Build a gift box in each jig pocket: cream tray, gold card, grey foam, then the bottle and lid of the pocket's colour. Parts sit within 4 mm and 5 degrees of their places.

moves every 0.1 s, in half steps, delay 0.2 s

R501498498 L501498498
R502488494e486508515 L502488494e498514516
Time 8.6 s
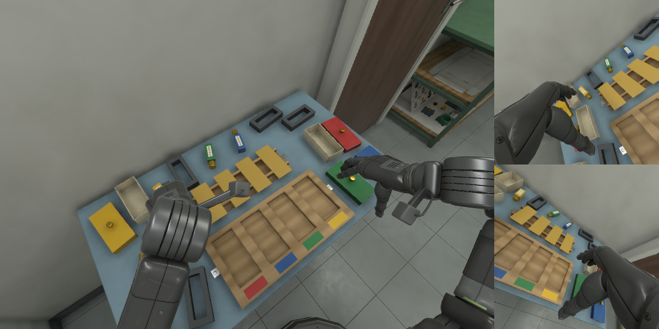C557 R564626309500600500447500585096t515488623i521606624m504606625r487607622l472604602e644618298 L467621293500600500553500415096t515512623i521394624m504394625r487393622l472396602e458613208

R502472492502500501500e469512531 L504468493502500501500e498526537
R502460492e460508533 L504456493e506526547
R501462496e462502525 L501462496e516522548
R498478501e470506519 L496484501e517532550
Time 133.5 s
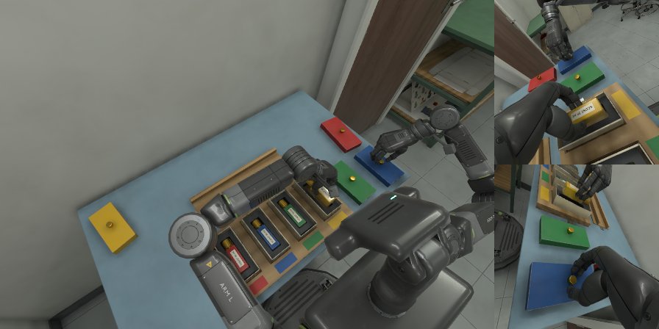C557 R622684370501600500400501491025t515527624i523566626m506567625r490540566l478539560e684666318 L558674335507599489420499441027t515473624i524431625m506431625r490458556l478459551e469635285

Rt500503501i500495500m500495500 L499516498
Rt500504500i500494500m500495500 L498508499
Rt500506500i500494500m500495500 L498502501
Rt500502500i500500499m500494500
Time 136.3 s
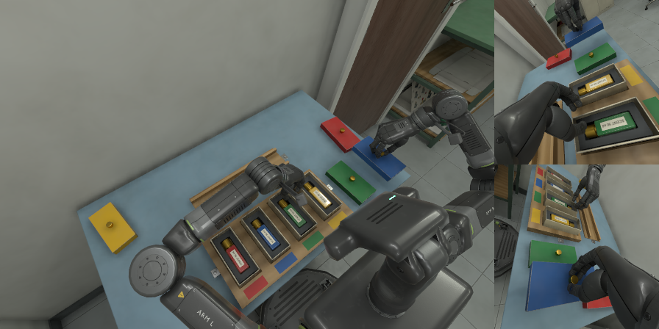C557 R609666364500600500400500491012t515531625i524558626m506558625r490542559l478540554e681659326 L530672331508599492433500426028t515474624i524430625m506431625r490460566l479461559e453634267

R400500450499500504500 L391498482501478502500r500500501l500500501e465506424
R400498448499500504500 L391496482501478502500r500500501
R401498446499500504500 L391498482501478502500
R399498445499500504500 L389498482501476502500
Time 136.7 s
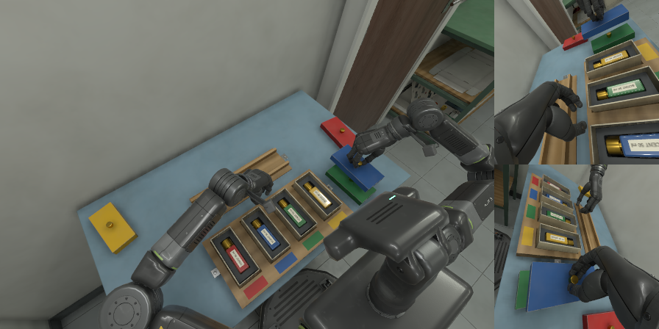C557 R588666354499600499400499491012t515532625i524559626m506559625r490541560l478540554e677652333 L506672327508600495446500416027t515474624i524432625m506432625r490460566l479461560e443635250

R399498443499500504500 L389498482501476504500
R400498441499500504500 L389498482499478504500e488504439
R402498440499500504500e427438554 L389498482499478502500e493504444
R405498438499500504500e417432552 L389498482501478502500e493506448
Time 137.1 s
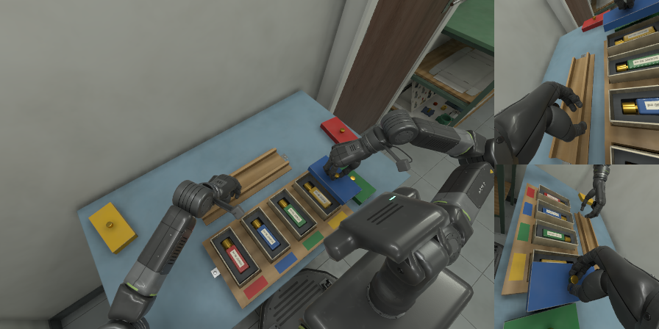C557 R567666342497600497401497490012t515532625i524558626m506559625r490541560l478540554e668641344 L483672324507600497461500408028t515475624i524432625m506432625r490460566l479461560e439638235

R405496437499500504500e406432547 L391498482501478504500
R405498437499500504500e396432540 L391498482501478504500
R405498437499500504500e388432531 L391496482501478502500
R406498435499500504500e382438523 L391498482501476502500
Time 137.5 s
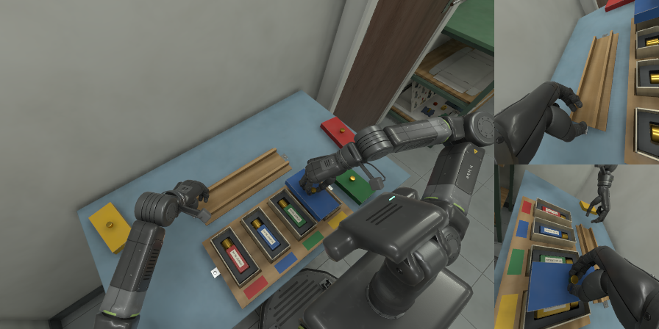C557 R547666329496600496401495490012t515532625i524558626m506559625r490541560l478540554e650627355 L459672320505600498477499403028t515475624i524432625m506432625r490460566l479461560e438640223

R410498434499500504500e380444513 L393498483499476504500
R413498432499500504500e381448502 L391498482499478504500
R420498436498500506500e388456492 L391496482501478504500
R432502446e406470488 L393498483501478504500
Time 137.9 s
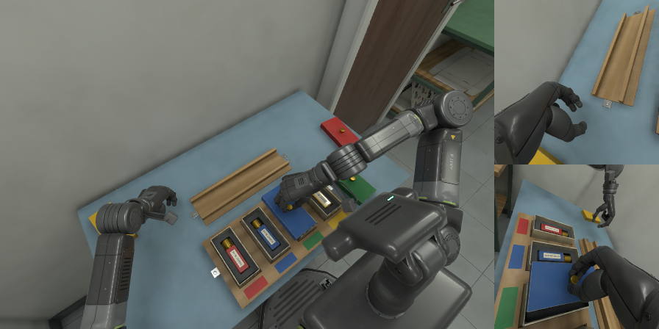C557 R527666315494600495401494490012t515532625i524558626m506559625r490541560l478540554e625614360 L435672316504600499494499400028t515475624i524432625m506432625r490460566l479461560e438641218

R452504462e432484492 L392496485501476504500
R475508479499500502500e460494495 L396496486499476504500
R492504492 L398498486499478504500
L404502486501480504500
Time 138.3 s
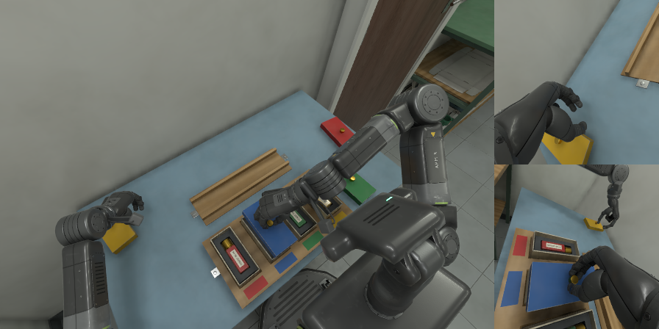C557 R514667304493600494401492490012t515532625i524558626m506559625r490541560l478540554e605607357 L411673312503600500511499401028t515475624i524432625m506432625r490460566l479461560e438641217

L414514487501482504500
L430526489499486504500
L458530493499490502500
L484524498
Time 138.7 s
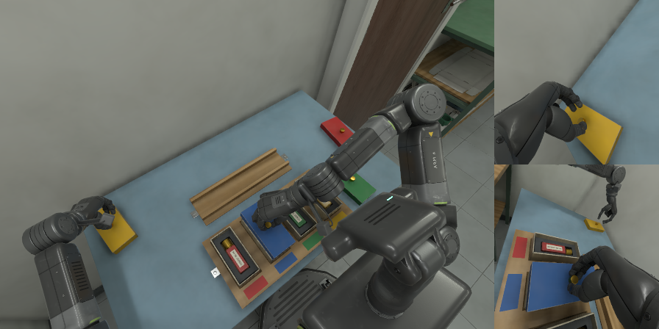C557 R513668303492600494401492490012t515532625i524558626m506559625r490541560l478540554e603606357 L391675309501600500525500403028t515475624i524432625m506432625r490460566l479461560e438641222

L498512499
hold
hold
hold
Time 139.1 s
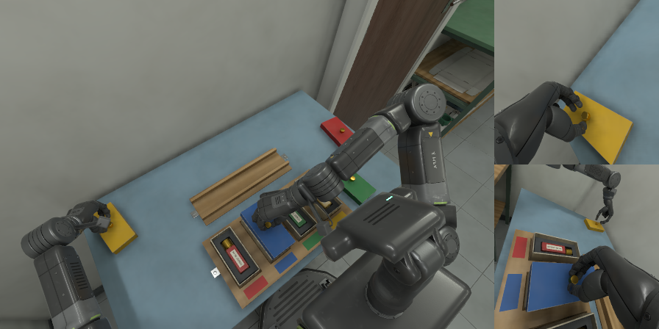C557 R513668303492600494401492490012t515532625i524558626m506559625r490541560l478540554e603606357 L387680309500600500528500404028t515475624i524432625m506432625r490460566l479461560e437644224

hold
R504500501 L504496501
L506496502
hold
R504498501
hold
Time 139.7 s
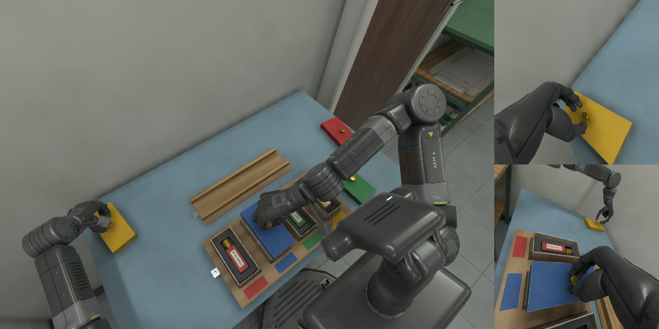C557 R514668304492600494401492490012t515532625i524558626m506559625r490541560l478540554e603606357 L387680309500600500528500404028t515475624i524432625m506432625r490460566l479461560e437644224

hold
R502500501
R502502501498500499500
R502504501496500499500
R500506500494500498500
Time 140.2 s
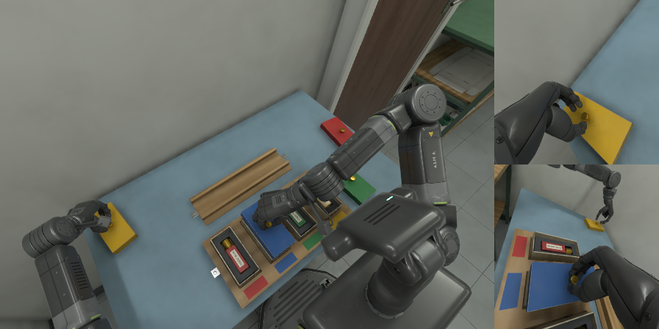C557 R514668304492600494401492490012t515532625i524558626m506559625r490541560l478540554e603607357 L387680309500600500528500404028t515475624i524432625m506432625r490460566l479461560e437644224

R500506500
R502508501
R502510499
R501508498
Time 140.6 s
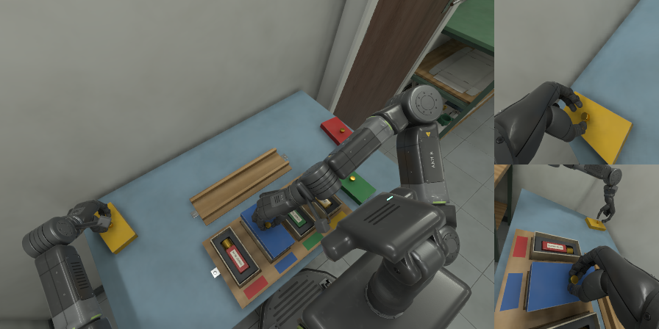C557 R513670304493599491401493490012t515532625i524558626m506559625r490541560l478540554e603608358 L387680309500600500528500404028t515475624i524432625m506432625r490460566l479461560e437644224

R497504495
R493502494501500498500
R493504494507500491500
R497508495510500488500
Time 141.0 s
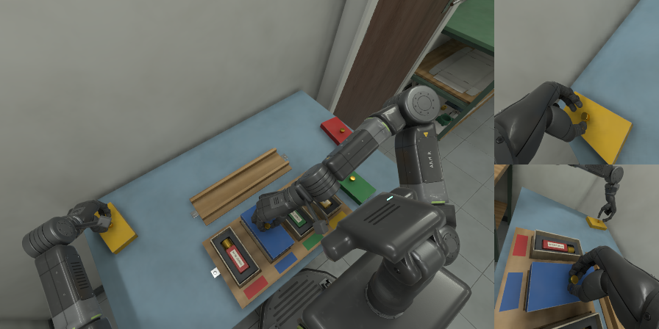C557 R513672304494599491401493490012t515532625i524559626m506559625r490541560l478540554e602609358 L387680309500600500528500404028t515475624i524432625m506432625r490460566l479461560e437644224

R499510496509500490500
R501512498506500493500
R502510501
R504512501501500498500
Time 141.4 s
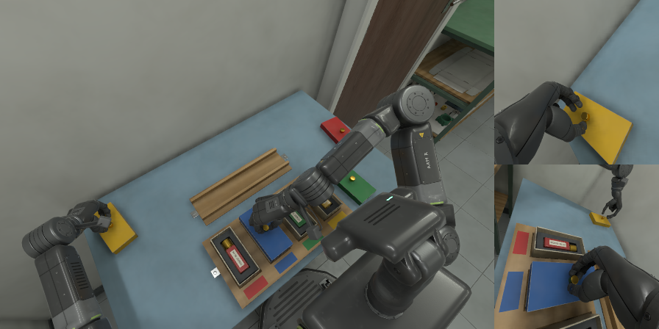C557 R512673303500600496401500490012t515531625i524558626m506558625r490541560l478540554e596607356 L387680309500600500528500404028t515475624i524432625m506432625r490460566l479461560e437644224

R504512501
R502512501
R502510501
R502512499e494498498
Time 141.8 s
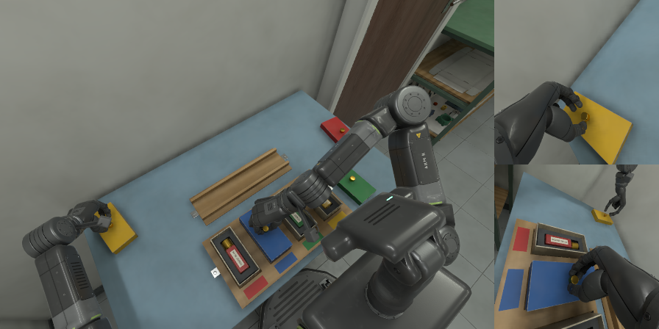C557 R512676303502600497401502490012t515531625i524558626m506558625r490541560l478540554e594607356 L387680309500600500528500404028t515475624i524432625m506432625r490460566l479461560e437644224

R502512499e494498498
R504512501
R504516501
R502498501500500500500m500499500l501500501
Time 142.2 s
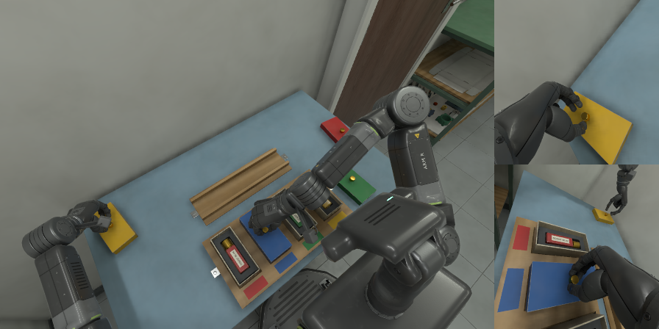C557 R511678303502600497401502489012t515531625i524558626m506558625r490541560l478540554e594607356 L387680309500600500528500404028t515475624i524432625m506432625r490460566l479461560e437643224

hold
hold
R504500499
hold
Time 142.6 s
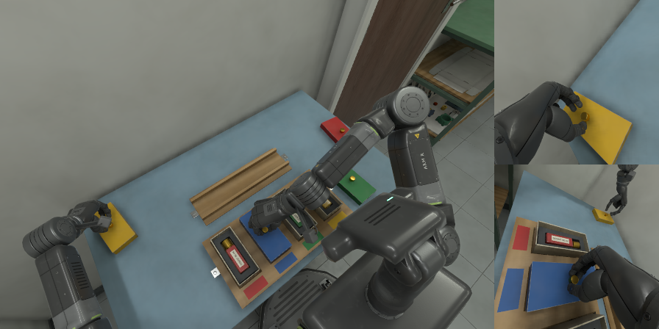C557 R511678303502600497401501489012t515531625i524558626m506558625r490541560l479540555e594607356 L387680309500600500528500404028t515475624i524432625m506432625r490460566l479461560e437644224

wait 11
Rt500506498i499497499m500497499
hold
hold
hold
hold
hold
hold
hold
hold
R504500501t501504499i500498499m500498499
Rt500501500i500499500m500499500
Rt500499500i500501500m500501500
Rt500499500
Rt500498500i500502500m500502500
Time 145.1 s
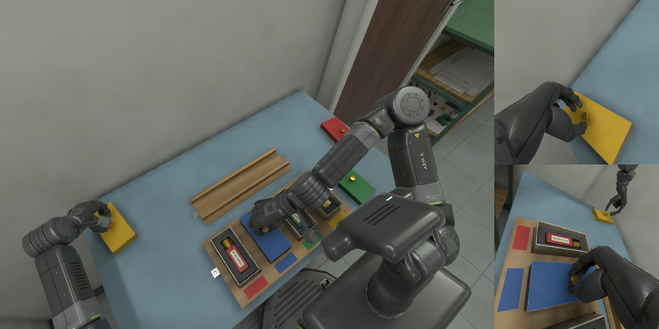C557 R512678303502600497401501489014t515530625i524559626m506559625r490541560l479540555e594607356 L387680309500600500528500404028t515475624i524432625m506432625r490460566l479461560e437644224

Rt500497500i500503500m500503500
Rt500495500i500508500m500507500r500500501l500500501
Rt500497500i500509500r500500502l500500502
Rt500499500i499508500l500499503
Rr500500502
Rt500501500m500502501r500500502l500499502
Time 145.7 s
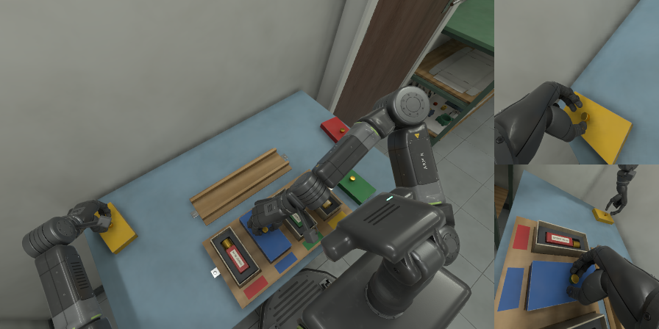C557 R512678303502600497401501489024t515526625i524565625m506565625r490541561l479540556e594607356 L387680309500600500528500404028t515475624i524432625m506432625r490460566l479461560e437644224

R502496499r500500502
R502492499r500500502l500500501
R502482501i500498500
R505474504i501497500r500499501
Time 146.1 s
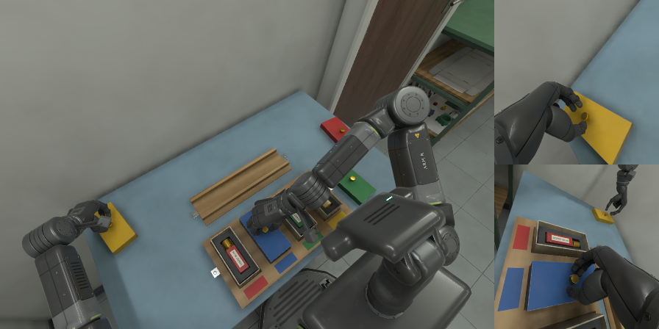C557 R512678303502600497401501489027t515527625i523570625m506567626r490541564l478539559e594607356 L387680309500600500528500404028t515475624i524432625m506432625r490460566l479461560e437644224

R518468511m500499500r500499501
R532468521t500499500i501500500m500501500
R550478539i500501500e568508510
R567490552
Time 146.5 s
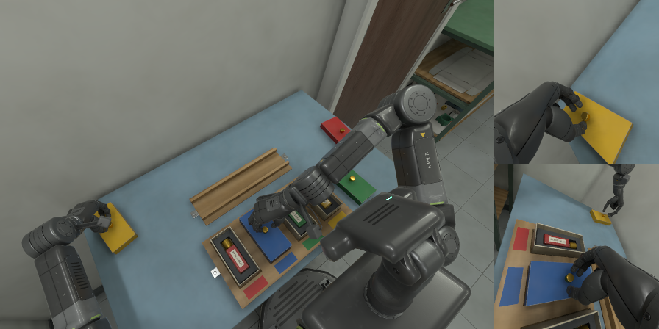C557 R514672305502600497401501489025t515527625i524567625m506567626r490540566l478539559e597606356 L387680309500600500528500404028t515475624i524432625m506432625r490460566l479461560e437644224

R579498559t500499500
R586500563502498499500
R591500562e618548499
R591498560502498501500e622554488
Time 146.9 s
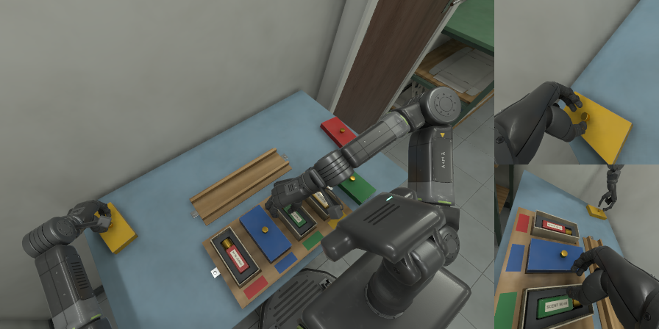C557 R528671316501600497401501489028t515526625i524568625m506568626r490540566l478539559e616611360 L387680309500600500528500404028t515475624i524432625m506432625r490460566l479461560e437644224

R592498557e620558477
R597498556
R597498556
R597498554502498499500
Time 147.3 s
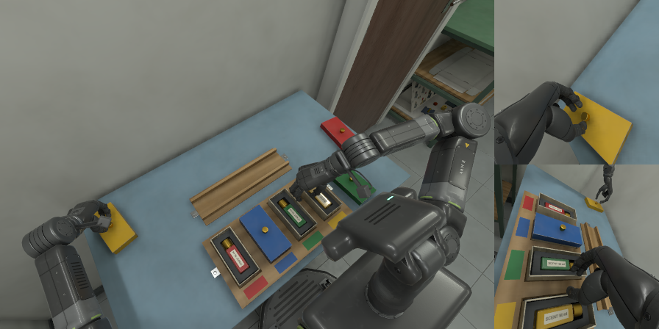C557 R547671329501600498401500488028t515525625i524568625m506568626r490540566l478539559e642623358 L387680309500600500528500404028t515475624i524432625m506432625r490460566l479461560e437644224

R596498551
R597498547
R599498546
R596498543502498501500
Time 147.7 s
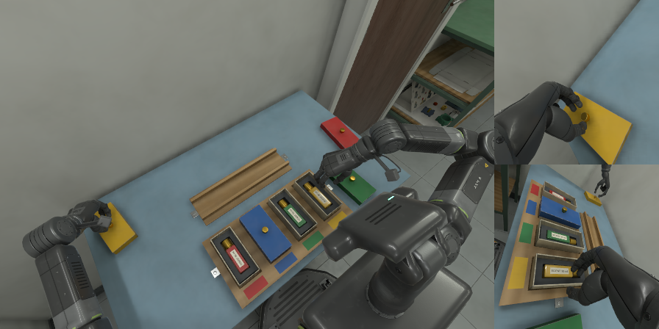C557 R567671341500600499401500487028t515525625i524568625m506568626r490540566l478539559e664638348 L387680309500600500528500404028t515475624i524432625m506432625r490460566l479461560e437644224

R585500538
R569504529
R547522519e517534467
R530542512e513530475
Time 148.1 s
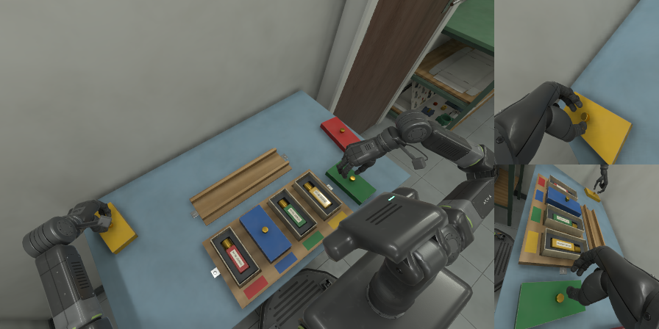C557 R586671349499600500401499487028t515525625i524568625m506568626r490540566l478539559e677651334 L387679309500600500528500404028t515475624i524432625m506432625r490460566l479461560e437644224

R515542506e510520480
R506530502
R501512498
hold
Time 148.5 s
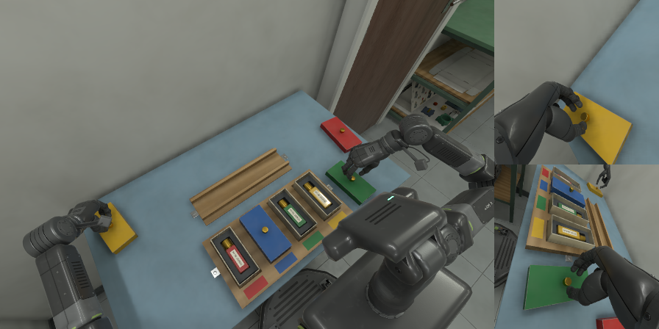C557 R591679352500600500401500487028t515525625i524568625m506568626r490540566l478539559e680657328 L387679309500600500528500404028t515475624i524432625m506432625r490460566l479461560e437644224

hold
hold
hold
R502498499
R502502499
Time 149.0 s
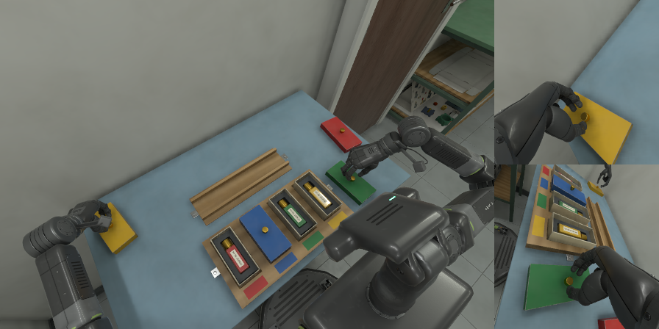C557 R591680352500600500401500487028t515525625i524568625m506568626r490540566l478539559e680657327 L387680309500600500528500404028t515475624i524432625m506432625r490460566l479461560e437643224

R501508498
R501514498
R501518498
R501518498t500506500i500495500m500494500
R501514498
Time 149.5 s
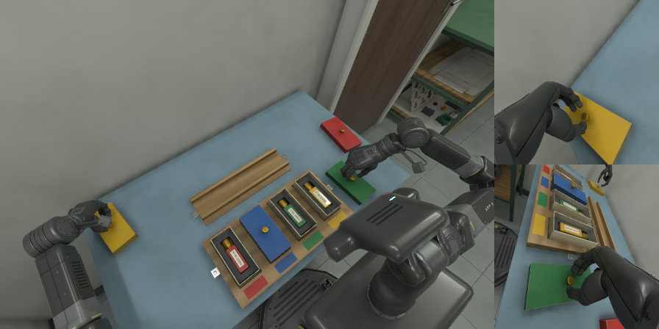C557 R591682352500600500401500487028t515525625i524568625m506568626r490540566l478539559e681657327 L387680309500600500528500404028t515475624i524432625m506432625r490460566l479461560e437643224

R502508499t500506500i500494500m500494500
Rt500506500i500494500m500494500
Rt500505500i500494500m500494500
Rt500501499i500494499m500496499
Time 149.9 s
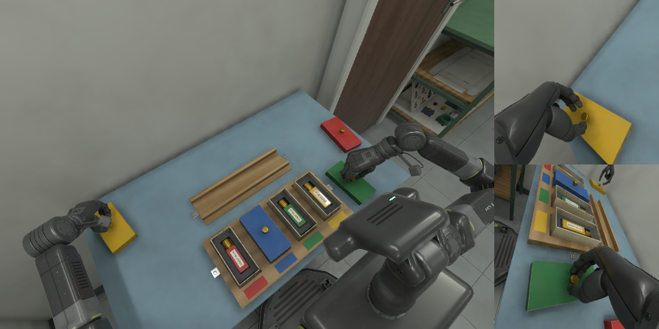C557 R591685352500600500401500487017t515531625i524563626m506563626r490540566l478539559e681658326 L387680309500600500528500404028t515475624i524432625m506432625r490460566l479461560e437643224

Rt501507498i499497499m500496498
Rt502515495i498495498m500494497r500500497l501500498
Rt502521493i498494497m499493496
Ri499492497r500500497l501501497
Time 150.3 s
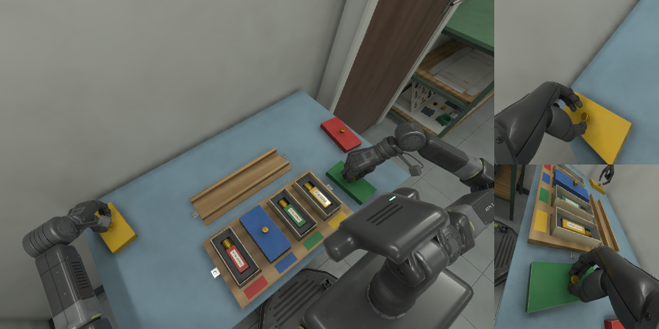C557 R591685352500600500401500487012t515531625i524559626m506559626r490540566l478539559e681658326 L387680309500600500528500404028t515475624i524432625m506432625r490460566l479461560e437643224

Ri499491497m499491496r500500497
R499498498r500500497l500500498
Rt502517494r500500497l500500498
hold
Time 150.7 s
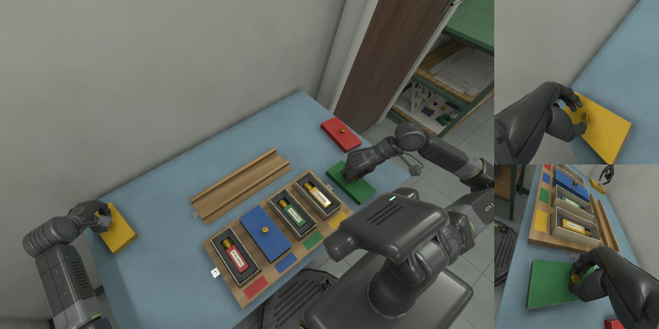C557 R591685352500600500401500487010t515534624i524560625m506559625r490540562l479540556e681658326 L387680309500600500528500404028t515475624i524432625m506432625r490460566l479461560e437643224

Rr500501497l500501498
hold
R502496499t501516495i498492497m500493497l500501498
R502486499t501513496i498493498m501494497r499501498l500501498
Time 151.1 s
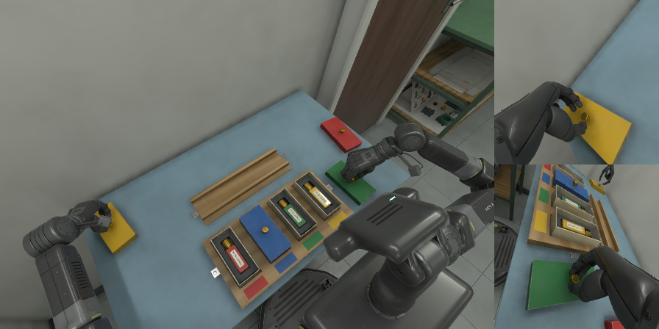C557 R591685352500600500401500487010t515534624i525560625m505559625r490540558l479540553e681658326 L387680309500600500528500404028t515475624i524432625m506432625r490460566l479461560e437643224

R501472498t501510497i498494498m501495498
R499450498t501509498i499495499m500496499r500501499
R497432497t500508498i499495499r500502500
R489426493t500507498i499496499m500496498l500500501
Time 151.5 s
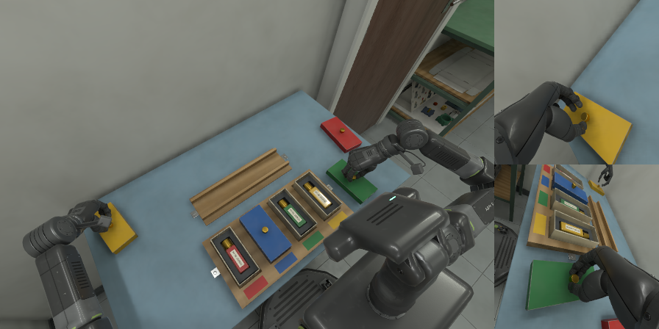C557 R591682352500600500401500487011t515534624i524560626m507559626r490541556l478542551e681657326 L387680309500600500528500404028t515475624i524432625m506432625r490460566l479461560e437643224

R480430490499500502500r500500501
R467454485t500507498m500497498r500499502
R452478478498500501500t500507498i499497499m500497499l501499501
R433494471497500503500t500506498r500500502l501499502
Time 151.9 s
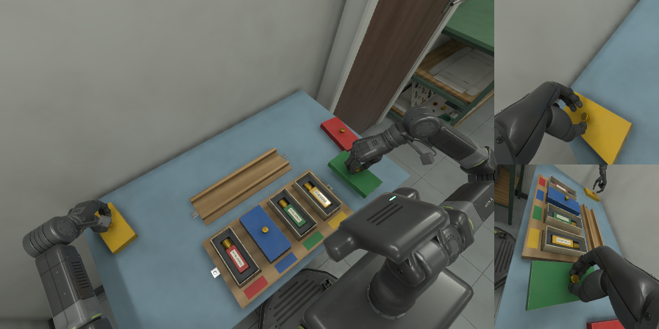C557 R587667350499600500401499487012t515533625i524560626m507559626r490542557l478542552e678652332 L387680309500600500528500404028t515475624i524432625m506432625r490460566l479461560e437643224

R419498463497502503500
R410498457499502504500r500500501
R408498452498502506500
R409500448496502505500e437440549
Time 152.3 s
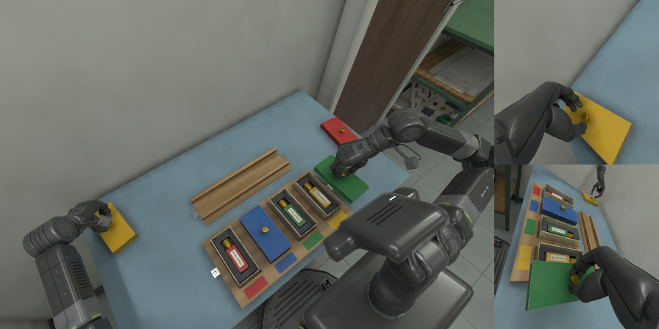C557 R572666344498600498401498487012t515533624i524560626m507559626r490542559l479541554e671644341 L387680309500600500528500404028t515475624i524432625m506432625r490460566l479461560e437643224

R411500446496502505500r500500501l500500501e427436546
R412498443496500505500e419438544
R415496441496500507500e413438536
R426498446498502506500
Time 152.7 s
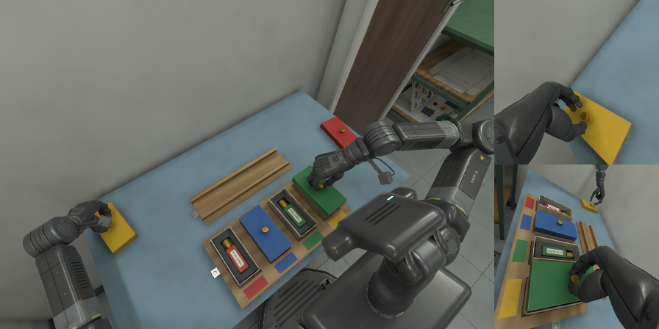C557 R553666333496600496401495488012t515533624i524560626m507559626r490542560l478541554e657632352 L387680309500600500528500404028t515475624i524432625m506432625r490460566l479461560e437644224

R439502452498502506500
R459506468
R480510482
R493508494
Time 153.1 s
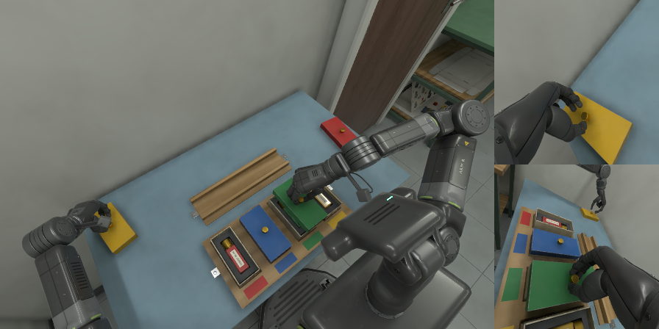C557 R538667321493600494401492489012t515533624i524560626m507559626r490542560l478541555e640620358 L387680309500600500528500404028t515475624i524432625m506432625r490460566l479461560e437644224

R501502498
hold
hold
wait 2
R504498501
